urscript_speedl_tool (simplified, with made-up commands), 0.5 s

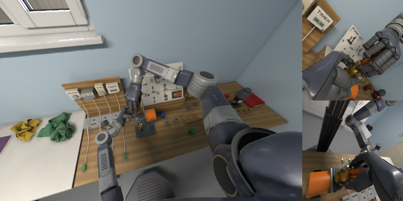R -79 455 357, 0 100 0, -35 0 -94, 34, tips 15 19 124, 24 69 126, 6 68 126, -10 40 66, -22 39 59. L -78 494 358, 94 0 33, 33 0 -94, 29, tips 15 -27 124, 24 -70 125, 6 -71 125, -10 -43 56, -22 -42 51. Base. Head -14 49. Camera 788, 0 75 66, 100 0 0

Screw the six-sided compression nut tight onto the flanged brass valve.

right: speedl(in_tool([0.000, -0.003, 0.001, 0.00, 0.00, 1.88]), a=5)
right: rq_move(213)
right: set_thumb([0.004, 0.062, -0.016])
right: set_index([-0.002, -0.032, -0.008])
right: set_middle([-0.001, -0.021, -0.013])
right: set_ring([0.000, 0.000, -0.009])
right: set_little([0.002, 0.002, -0.007])
left: speedl(in_tool([0.000, 0.000, 0.001, 0.00, 0.00, 0.00]), a=5)
left: rq_move(218)
left: set_thumb([0.000, 0.000, 0.000])
left: set_index([0.000, 0.000, 0.000])
left: set_middle([0.000, 0.000, 0.000])
left: set_ring([0.000, 0.000, 0.000])
left: set_little([0.000, 0.000, 0.000])
set_base([0.000, 0.000, 0.000])
set_head([0.00, 0.00])
